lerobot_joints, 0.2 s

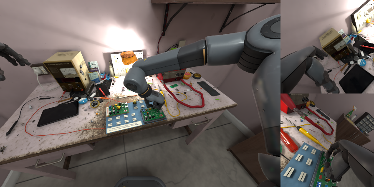R joints 114 42 -107 99 -78 97 -25, 459 -75 60, 1 2 -100, 8 -100 -2, 3, tips 17 33 108, 25 59 109, 6 45 64, -13 42 56. L joints -15 93 49 109 87 -88 28, 468 500 283, -1 0 -100, -98 -20 1, 96, tips 17 13 122, 29 -106 123, 6 -107 125, -18 -107 121. Torso joints 464. Base. Head 0 43. Camera 133 0 465, 73 0 -68, 0 -100 0
{"right_j1.pos": 114.2, "right_j2.pos": 41.8, "right_j3.pos": -106.9, "right_j4.pos": 98.6, "right_j5.pos": -78.4, "right_j6.pos": 97.0, "right_j7.pos": -24.8, "right_grip.pos": 3, "right_thumb_x.pos": 17.2, "right_thumb_y.pos": 32.9, "right_thumb_z.pos": 107.9, "right_index_x.pos": 25.0, "right_index_y.pos": 58.9, "right_index_z.pos": 108.9, "right_middle_x.pos": 5.6, "right_middle_y.pos": 44.9, "right_middle_z.pos": 63.6, "right_ring_x.pos": -13.5, "right_ring_y.pos": 42.0, "right_ring_z.pos": 56.5, "left_j1.pos": -15.5, "left_j2.pos": 93.0, "left_j3.pos": 48.5, "left_j4.pos": 108.8, "left_j5.pos": 87.4, "left_j6.pos": -88.2, "left_j7.pos": 27.5, "left_grip.pos": 100, "left_thumb_x.pos": 16.9, "left_thumb_y.pos": 12.7, "left_thumb_z.pos": 121.9, "left_index_x.pos": 29.1, "left_index_y.pos": -106.0, "left_index_z.pos": 123.5, "left_middle_x.pos": 5.6, "left_middle_y.pos": -106.9, "left_middle_z.pos": 124.6, "left_ring_x.pos": -18.0, "left_ring_y.pos": -107.0, "left_ring_z.pos": 121.0, "t1.pos": 464.5, "forward.pos": 0.0, "left.pos": 0.0, "turn_left.pos": 0.0, "pan.pos": 0.0, "tilt.pos": 43.0}

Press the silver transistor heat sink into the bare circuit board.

{"right_j1.pos": 113.9, "right_j2.pos": 42.4, "right_j3.pos": -106.8, "right_j4.pos": 99.0, "right_j5.pos": -78.4, "right_j6.pos": 96.3, "right_j7.pos": -24.5, "right_grip.pos": 0, "right_thumb_x.pos": 18.3, "right_thumb_y.pos": 38.7, "right_thumb_z.pos": 105.4, "right_index_x.pos": 25.0, "right_index_y.pos": 53.2, "right_index_z.pos": 106.1, "right_middle_x.pos": 5.6, "right_middle_y.pos": 45.0, "right_middle_z.pos": 63.6, "right_ring_x.pos": -13.3, "right_ring_y.pos": 41.2, "right_ring_z.pos": 57.0, "left_j1.pos": -15.5, "left_j2.pos": 92.9, "left_j3.pos": 48.5, "left_j4.pos": 108.8, "left_j5.pos": 87.4, "left_j6.pos": -88.2, "left_j7.pos": 27.5, "left_grip.pos": 100, "left_thumb_x.pos": 16.9, "left_thumb_y.pos": 12.7, "left_thumb_z.pos": 121.9, "left_index_x.pos": 29.1, "left_index_y.pos": -106.0, "left_index_z.pos": 123.5, "left_middle_x.pos": 5.6, "left_middle_y.pos": -106.9, "left_middle_z.pos": 124.6, "left_ring_x.pos": -18.0, "left_ring_y.pos": -107.0, "left_ring_z.pos": 121.0, "t1.pos": 464.5, "forward.pos": 0.1, "left.pos": 0.0, "turn_left.pos": 0.0, "pan.pos": 0.0, "tilt.pos": 43.0}
